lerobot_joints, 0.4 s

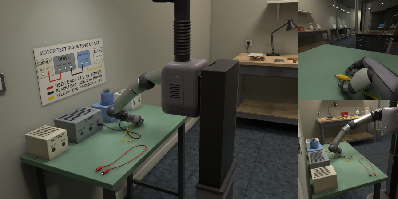R joints 76 16 35 40 102 96 36, 467 -350 14, 6 -76 -64, -100 -8 0, 14, tips 12 20 104, 13 58 105, 5 37 62, -9 34 56. Torso joints 845. Base. Camera -355 1034 660, 45 -84 -30, -88 -47 -3
{"j1.pos": 76.4, "j2.pos": 16.1, "j3.pos": 34.8, "j4.pos": 39.5, "j5.pos": 102.0, "j6.pos": 96.4, "j7.pos": 36.4, "grip.pos": 18, "thumb_x.pos": 12.2, "thumb_y.pos": 20.5, "thumb_z.pos": 103.8, "index_x.pos": 13.1, "index_y.pos": 58.2, "index_z.pos": 105.1, "middle_x.pos": 5.1, "middle_y.pos": 36.8, "middle_z.pos": 62.4, "ring_x.pos": -8.6, "ring_y.pos": 34.0, "ring_z.pos": 55.6, "t1.pos": 844.7, "forward.pos": 0.0, "left.pos": 0.0, "turn_left.pos": 0.0}

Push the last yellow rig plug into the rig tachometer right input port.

{"j1.pos": 75.6, "j2.pos": 15.8, "j3.pos": 34.8, "j4.pos": 38.3, "j5.pos": 101.9, "j6.pos": 96.1, "j7.pos": 36.0, "grip.pos": 13, "thumb_x.pos": 12.2, "thumb_y.pos": 23.5, "thumb_z.pos": 103.8, "index_x.pos": 12.1, "index_y.pos": 55.2, "index_z.pos": 105.1, "middle_x.pos": 5.0, "middle_y.pos": 36.9, "middle_z.pos": 62.6, "ring_x.pos": -8.6, "ring_y.pos": 34.1, "ring_z.pos": 55.0, "t1.pos": 844.7, "forward.pos": 0.1, "left.pos": 0.0, "turn_left.pos": 0.0}
